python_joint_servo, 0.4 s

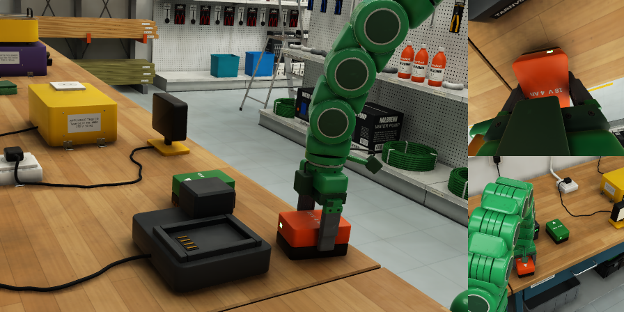R joints -49 5 2 32 -8 12 -23, 348 330 34, 0 0 -100, 97 -22 0, 78. Camera -316 923 458, 81 -50 -32, -50 -86 8
arm.servo_j([-0.851, 0.087, 0.042, 0.559, -0.135, 0.216, -0.407])
arm.gripper.move(0.078)

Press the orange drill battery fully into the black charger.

arm.servo_j([-0.847, 0.066, 0.017, 0.539, -0.050, 0.264, -0.278])
arm.gripper.move(0.064)
